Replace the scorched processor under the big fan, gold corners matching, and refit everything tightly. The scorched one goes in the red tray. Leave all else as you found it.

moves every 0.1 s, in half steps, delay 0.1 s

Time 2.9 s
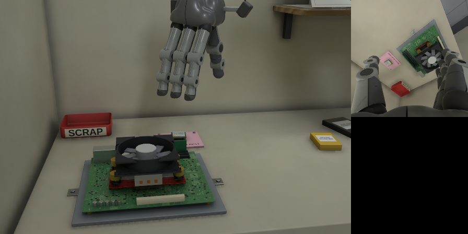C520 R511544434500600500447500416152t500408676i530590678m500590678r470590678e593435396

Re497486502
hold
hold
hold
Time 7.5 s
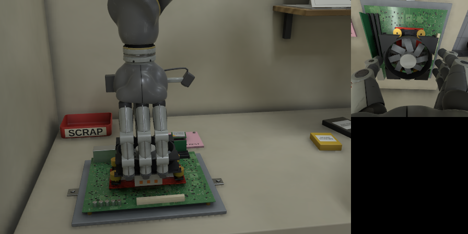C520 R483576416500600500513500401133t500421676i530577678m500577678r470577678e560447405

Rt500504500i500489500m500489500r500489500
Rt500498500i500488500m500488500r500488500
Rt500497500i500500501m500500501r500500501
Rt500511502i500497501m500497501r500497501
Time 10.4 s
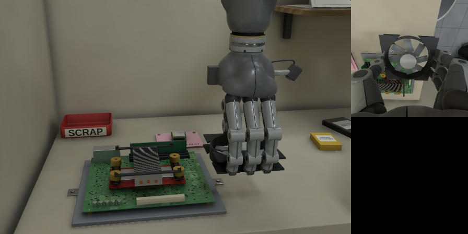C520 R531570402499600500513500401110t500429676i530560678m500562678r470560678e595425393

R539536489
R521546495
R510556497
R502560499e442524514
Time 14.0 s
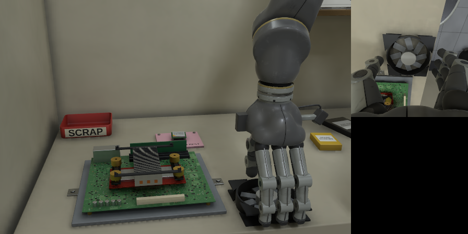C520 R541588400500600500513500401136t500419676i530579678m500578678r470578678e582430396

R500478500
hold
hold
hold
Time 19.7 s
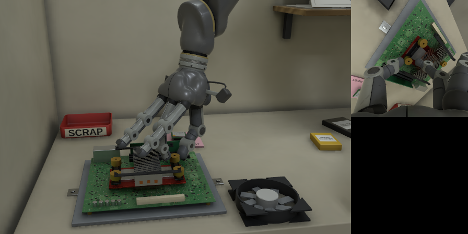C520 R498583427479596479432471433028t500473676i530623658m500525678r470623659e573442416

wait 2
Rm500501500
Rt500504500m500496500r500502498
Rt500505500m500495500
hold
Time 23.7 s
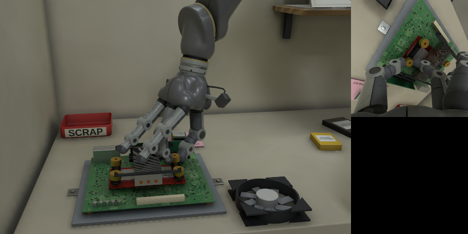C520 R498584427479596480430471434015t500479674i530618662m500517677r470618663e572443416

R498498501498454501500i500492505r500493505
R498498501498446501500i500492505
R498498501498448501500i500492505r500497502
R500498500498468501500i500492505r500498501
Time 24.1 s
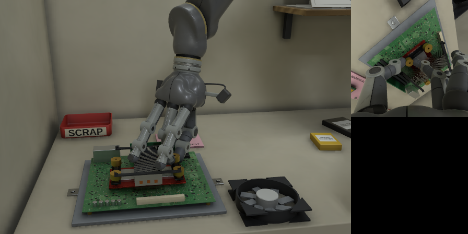C520 R498584427487596475456471415015t500479674i530607670m500517677r470609669e571446420

R500498500i500492505r500497501
Ri500493504r500498501
R500498500500500500500r500495503
Ri500498501r500493504
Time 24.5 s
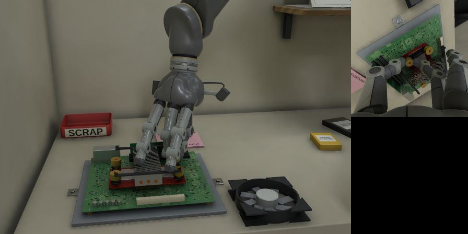C520 R498584427489596473464471411015t500479674i530599675m500517677r470606671e570447422

Rt500524489m500461478r500496502
Rt500508497m500486495r500501499
R502498499498504501500t500499500i500501500m500501500r500505497
R502498499498524501500t500498500m500502500e504490488
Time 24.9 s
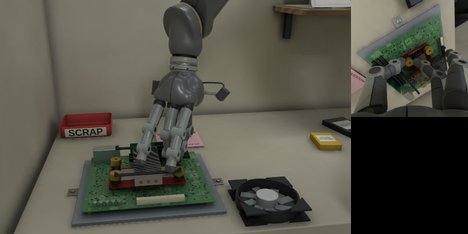C520 R498584427489596474464471411016t500478674i530598676m500518678r470602673e570447422

R502498499500544500500t500497500m500503500
R502500496500554500500
R503500498500552500500
R502500499500530500500
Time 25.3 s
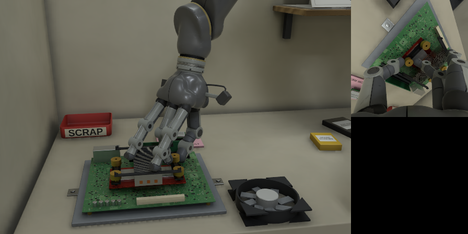C520 R498584427481596478436471429023t500475675i530599675m500521678r470605671e571444418

R500500500500510500500
Ri500505497m500503500r500504498
hold
Rt500501501i500525482m500495500r500518486
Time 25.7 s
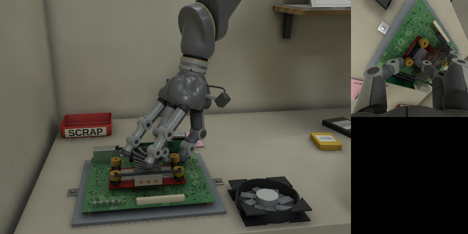C520 R498584427479596480430471435024t500475675i530601674m500522678r470608670e572443416

Rt500502501m500495500
Rm500495500
Rt500499501m500499500
Rt500511496i500499501m500480492r500499501
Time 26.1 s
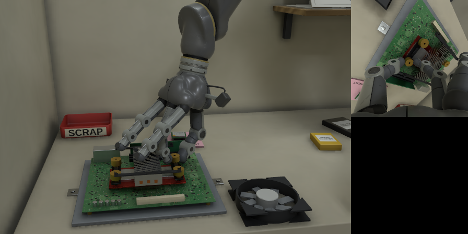C520 R498584427479596480430471435021t500475676i530623658m500519679r470623658e572443416

Rt500524489i500493506m500462479r500494505
R500500500500496500500t500533483m500451468r500493506
R501500502500476500500i500492506m500453469r500492506
R498498501500454500500t500532484i500492506m500452468r500492506
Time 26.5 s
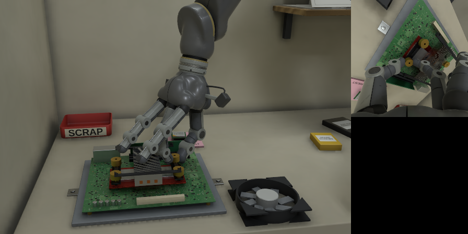C520 R498584427480596480433471432015t500478674i530618663m500516677r470619662e572443416

R498498501498444501500t500531485i500492506r500492506
R498498501498448501500i500492505r500492505
R498498501498468501500i500492505r500492505
Ri500493504r500492505
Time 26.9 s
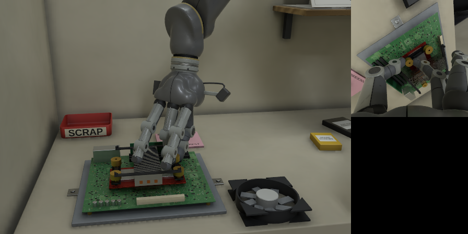C520 R498584427489596473463471412015t500479674i530608670m500517677r470609669e570447421

Ri500493504r500492505
Ri500494503r500492504
Ri500495503r500493504
Ri500496502r500495502
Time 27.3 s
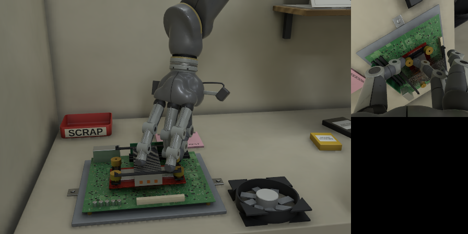C520 R498584427489596473464471411015t500479674i530600674m500517677r470600674e570447422

R500496500i500496502r500496502
Ri500498501
hold
Ri500499500
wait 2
Rt500516494m500473487
R500496500500504500500t500501500i500501500m500499500
R502496499500524500500t500499500m500501500
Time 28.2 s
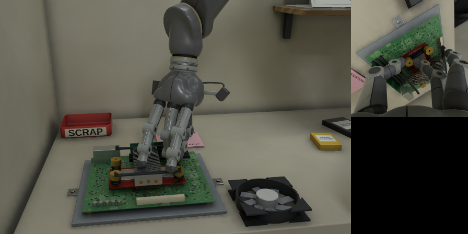C520 R498584427489596473464471411015t500478674i530596676m500517678r470595676e570447422

R502498499500544500500t500498500m500502500
R503498498500554500500t500498499m500502499
R503500498498552501500
R502500499498532501500
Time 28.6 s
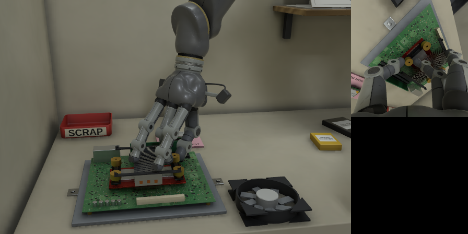C520 R498584427482596478440471425021t500475675i530597676m500519678r470595676e572444418

R500500500500510500500
hold
hold
hold
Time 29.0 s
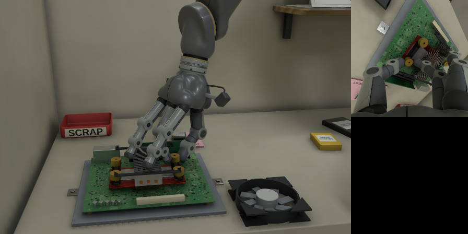C520 R498584427479596480430471435023t500474674i530597676m500520677r470595676e572443417

hold
hold
R502502499
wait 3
Rt500501502i500528481m500497501r500530481
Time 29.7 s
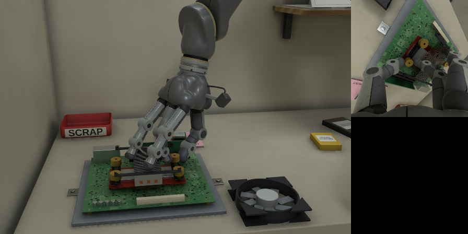C520 R498584427479596480430471435023t500474674i530597676m500520677r470595676e572443417

hold
Rm500496501
Rt500499501m500499500
Rt500511496i500499500m500480491r500499501
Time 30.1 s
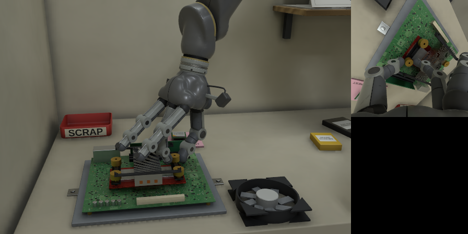C520 R498584427479596480430471435021t500475676i530623658m500519679r470623658e572443417

Rt500524489i500495504m500462479r500494505
Rt500533483i500493506m500451467r500493506
Ri500492506m500453469r500492506
R500498503500486500500t500532484i500492506m500452468r500492506e496502501
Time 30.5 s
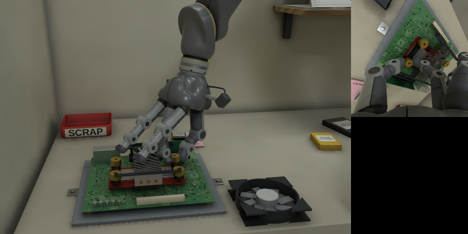C520 R498584427479596480430471435016t500477674i530620661m500516677r470619662e572443417

R498498504500464500500t500531485i500492506r500492506
R498498504498448501500i500492505r500492505
R498498504498444501500i500492505r500492505
R497498502501456502500i500492505r500493504
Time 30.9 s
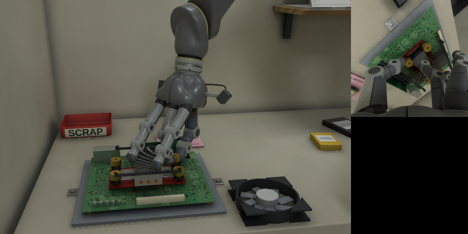C520 R498584427486596475452471417015t500478674i530609669m500516677r470609669e571445419

Ri500492505r500492504
R501498502498496501500i500492504r500493504
R501498502
Rr500495502
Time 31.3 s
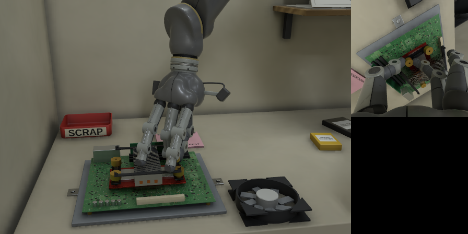C520 R498584427489596473464471411015t500478674i530599674m500517678r470600674e570447422

Rt500516494i500501500m500473487r500498500
Rt500501500i500503499m500499500r500502499
R500498500500512500500t500498500m500501500
R500498500500534500500t500497500m500502500
R502498499500550500500m500501499
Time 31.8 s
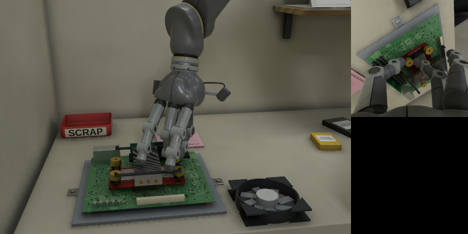C520 R498584427488596474460471413019t500477674i530600674m500519678r470600674e570446421

R503500498500556500500
R503500498500542500500
R502500499500518500500
R500500500500504500500t500501500
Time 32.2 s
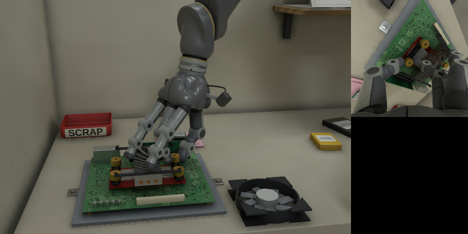C520 R498584427479596480432471433022t500475674i530600674m500520678r470601674e572443417

hold
hold
Rt500498502i500524483m500496501r500524483
Rt500497501
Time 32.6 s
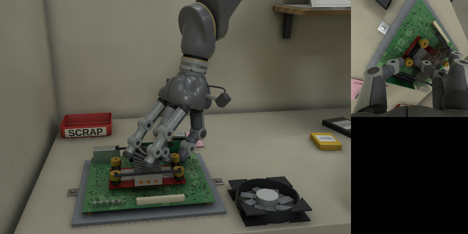C520 R498584427479596480430471434022t500475674i530601674m500520678r470601674e572443417

Rt500497501m500499500
R501500502t500511497i500505496m500482492r500505496
Rt500525490i500494505m500464480r500494505
Rt500534484m500452469
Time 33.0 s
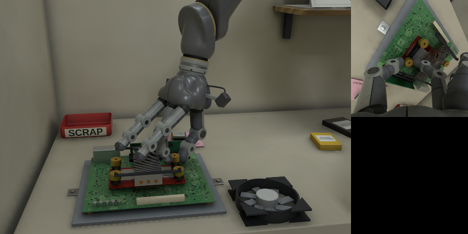C520 R498584427479596480430471434018t500476675i530623659m500517678r470623658e572443417

Rt500531485i500492506r500492506
Rt500531485i500492506m500452468r500492506
R500498500498488501500i500492505r500492506
R498498501498464501500i500492505r500492505
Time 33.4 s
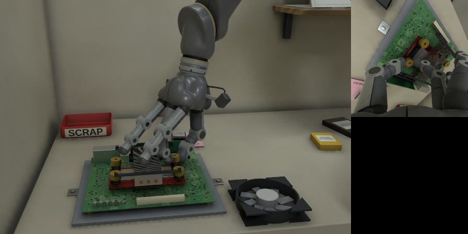C520 R498584427479596480431472433015t500479674i530613666m500517677r470613666e572443416

R498498501498448501500i500492505r500492505
R498498501500444500500i500492505r500492505e489518520
R498498501500458500500i500492505m500451468r500492505
R498498501498480501500i500493504
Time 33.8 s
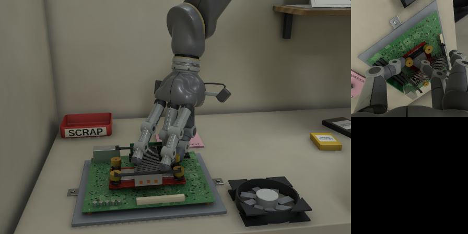C520 R498584427488596474460472413015t500479674i530603672m500517677r470604672e570446421

hold
hold
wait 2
R500496500
hold
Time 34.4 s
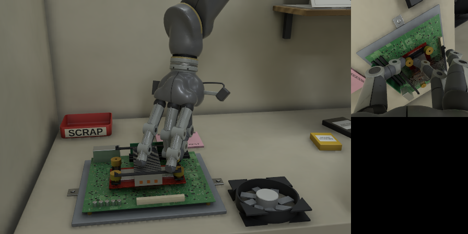C520 R498584427489596473464471411015t500479674i530598675m500517677r470599675e570447422

hold
Rt500516494m500473487
R500496500500504500500t500501500m500499500
R502496499500524500500t500498500m500501500
R502498499498546501500t500498500m500502500
R503498498498562501500t500498499m500502499
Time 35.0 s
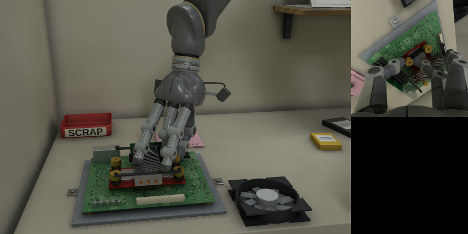C520 R498584427486596475453471417020t500476675i530598675m500519678r470599675e571446421

R503498498500566500500
R502500499500542500500
R502500499500514500500
hold
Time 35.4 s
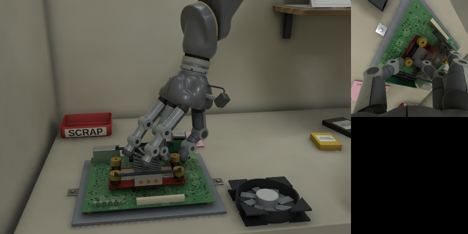C520 R498584427477596482425471440023t500475674i530598675m500520677r470599675e572442416

hold
Rt500500501i500511494m500503501r500510494
Ri500516490r500514491
R500502500r500514491
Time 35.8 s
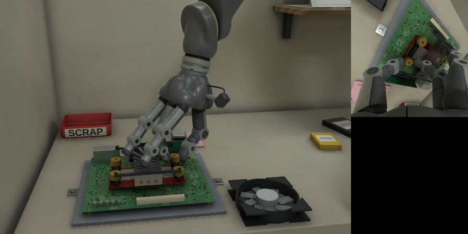C520 R498584427477596482425471440024t500475674i530603673m500522678r470603673e573442415

Rt500500501i500511492m500502500r500511492
R500502500m500503500
hold
hold
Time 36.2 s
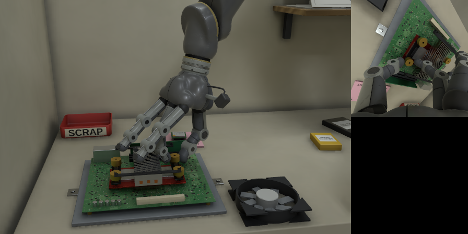C520 R499584427477596482425471440025t500474675i530616664m500523678r470616664e573442416

hold
Rt500504501i500508493m500497501r500508494
hold
Rm500496500
Rt500499500i500503498m500495500
Rm500498500
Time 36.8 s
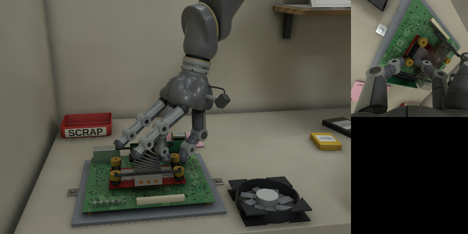C520 R499584427477596482425471440021t500476676i530624657m500521678r470624658e573442416

Rt500514495i500497503m500481493r500498501
Rt500528488i500494506m500464481r500495504
Rt500537481i500492507m500452468r500493506
R500500500500490500500i500493506r500492506
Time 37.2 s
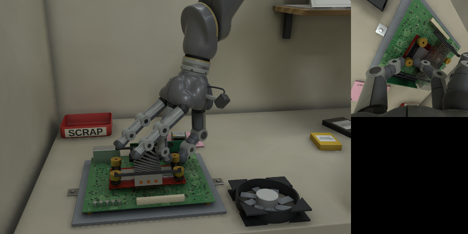C520 R499584427477596482425471440017t500478676i530623659m500518678r470622659e572442416

R497500500500470500500i500490508m500451468r500492506
R497498500498458501500t500533483i500491506r500492506
R497498500498456501500i500493505r500492505e494514519
R497498500498466501500i500496503r500492505
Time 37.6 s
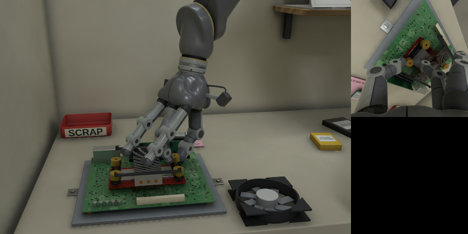C520 R499584427482596478438471427015t500480675i530612667m500518678r470613666e572444419

R499498498498484501500i500494504r500492505
Ri500496502r500492505
Ri500499500r500492505
Ri500499500
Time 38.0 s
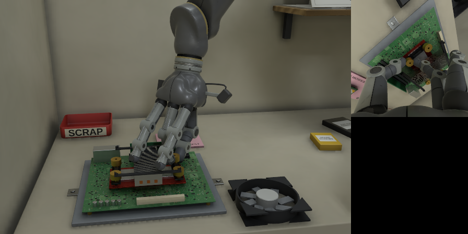C520 R499584427485596475450471418015t500480675i530605672m500518678r470604672e571445420

R499498498500486500500i500496502
R497498500500460500500i500494503r500499500
R497498500498456501500i500494503
R499498498498476501500i500495502
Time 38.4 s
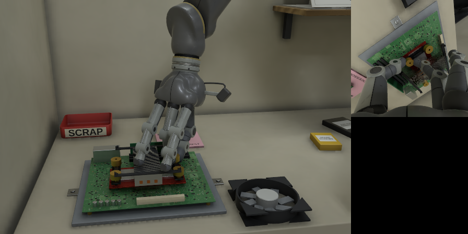C520 R498584427489596474462472412015t500480675i530602673m500518678r470598675e570447421

Ri500495502r500498501
hold
Ri500497501r500497501
R500500500500500500500
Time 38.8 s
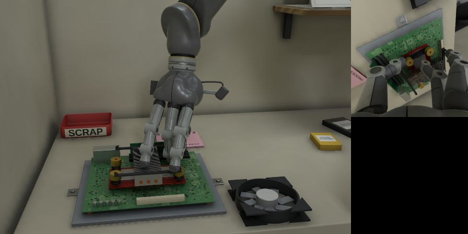C520 R498584427491596473471472409015t500480675i530597675m500518678r470596676e570448423

hold
hold
hold
R500498497t500520491m500467483
R500498497497504500500t500504499i500499500m500494498
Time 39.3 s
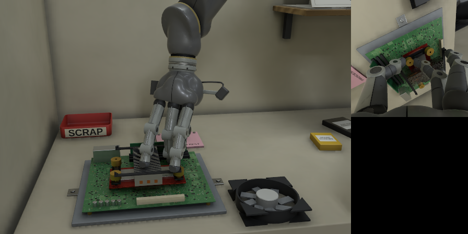C520 R498584427491596473471472409015t500480675i530596675m500518678r470595676e570448423

R502498496497532500500t500499500i500501500m500501500
R502500496500558500500t500498500i500501500m500503500
R502500496500564500500t500497500m500503500
R502500496500556500500m500503500
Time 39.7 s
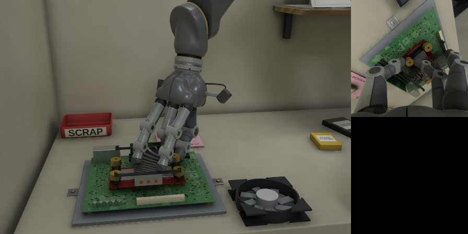C520 R498584427483596477445471421021t500477675i530597675m500520678r470595676e571445420

R503500498500534500500t500498499
hold
hold
hold
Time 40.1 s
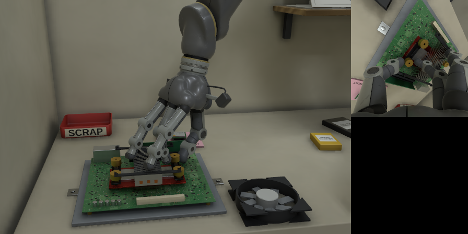C520 R498584427479596480430471434025t500474675i530596675m500523678r470595676e572442417

Rt500501501i500528481m500495500r500530481
Rt500502502m500494500
Rt500502501
Rt500499501m500494500
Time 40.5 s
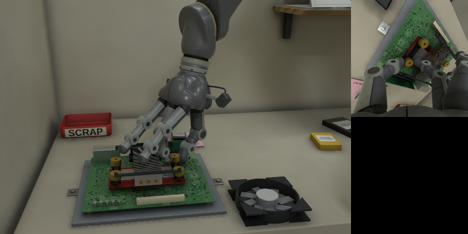C520 R498584427479596480430471434021t500475676i530619661m500519679r470620661e572442417

Rt500511496i500500501m500481492r500501499
Rt500524489i500497503m500463479r500496504
R501502502500496500500t500534482i500493506m500451466r500492507
R500500503500476500500t500532484i500492506m500452468r500490508
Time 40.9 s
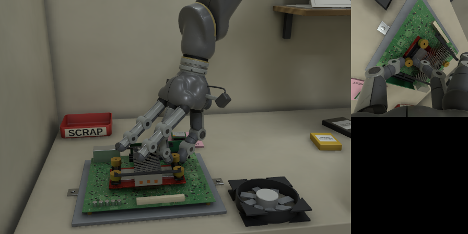C520 R498584427479596480431471434016t500477675i530622659m500516678r470622660e572442417

R500498503498454501500t500532485i500492506m500451468r500491507
R498498501498446501500t500531485i500492506r500492506
R498498501500448500500i500492505r500494504
R498498501500468500500i500492505m500451467
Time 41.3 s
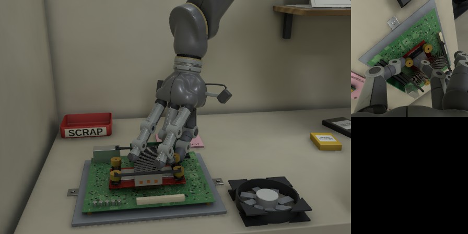C520 R498584427487596475456471415015t500479674i530612667m500517678r470611668e571445421

Ri500492505
Ri500492505r500496502
Ri500492505r500495503
Ri500492504r500495503
